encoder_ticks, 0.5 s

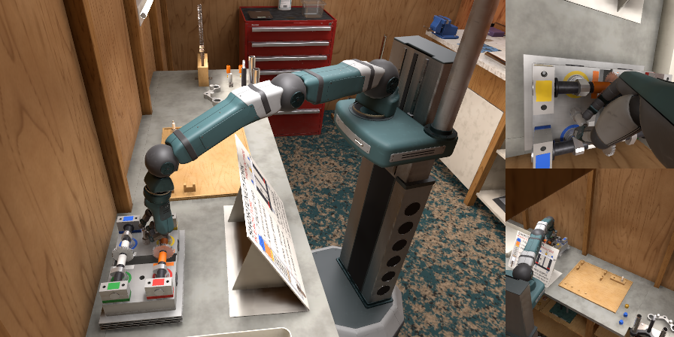R joints -15 79 32 55 -114, 787 153 130, 56 -42 -71, -35 66 -66, 5, tips 15 31 124, 16 59 124, 6 43 69. Torso joints 759. Base. Camera 736 914 846, -25 -78 -58, -96 29 2
1880,2945,2416,2668,747,5,15,31,124,16,59,124,6,43,69,759,0,0,2048

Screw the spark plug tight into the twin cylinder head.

1898,2941,2421,2562,1469,0,17,50,118,18,47,120,7,44,64,759,0,0,2048
